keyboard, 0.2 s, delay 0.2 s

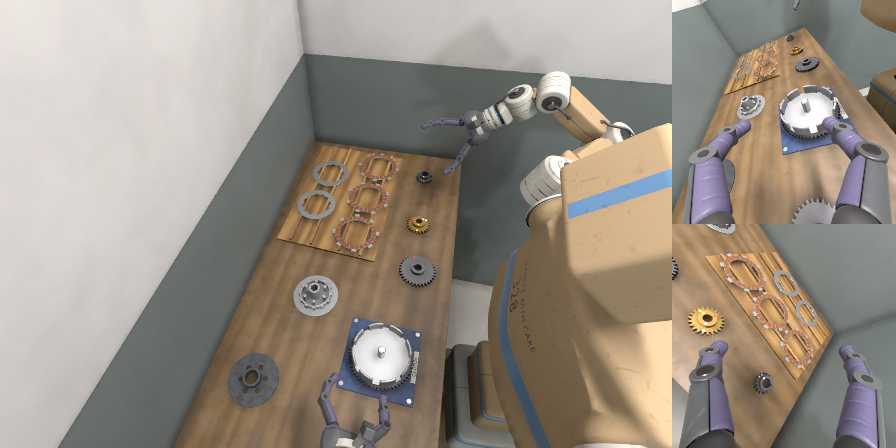R 253 698 808, -80 60 3, -38 -53 76, 126, tips 0 -74 146, 0 74 146. L 2 736 173, 16 44 88, 90 31 -32, 84, tips 0 54 146, 0 -47 147. Base. Camera 896, -4 79 61, 100 5 0

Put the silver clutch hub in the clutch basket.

R> a16 f1 s11 i9 q9 x22 thumb 0 5 0 index 0 -7 0 L> a10 r1 w6 e6 j10 x22 thumb 0 -5 0
